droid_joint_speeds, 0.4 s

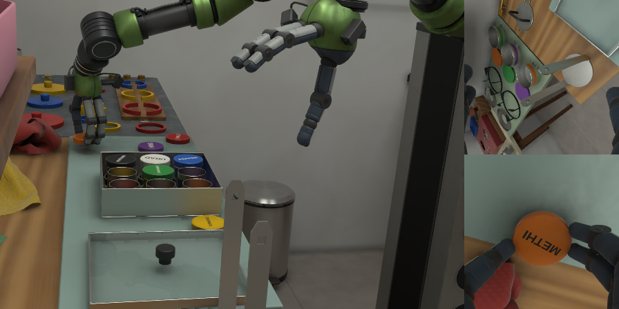R joints 3 21 52 -41 -60 -99, 595 -305 49, 0 1 -100, -41 91 1, 50, tips 0 -34 145, 12 34 146, -12 33 146. L joints 26 -23 138 0 -111 0, 370 360 286, 62 31 -72, -65 -31 -69, 126, tips 0 75 145, 12 -74 147, -12 -74 147. Torso joints 826. Base. Camera 606 1109 457, -23 -93 -30, -97 22 7

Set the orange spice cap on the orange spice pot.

[-0.19, -0.06, 0.27, 0.01, -0.73, 0.57, 0.72, 0.000, 0.000, 0.000, 0.000, 0.000, 0.000, 0.000, 0.000, 0.000, -0.01, 0.00, 0.00, 0.00, 0.00, 0.01, 0.00, 0.000, 0.000, 0.000, 0.000, 0.000, 0.000, 0.000, 0.000, 0.000, 0.000, 0.000, 0.000, 0.000]
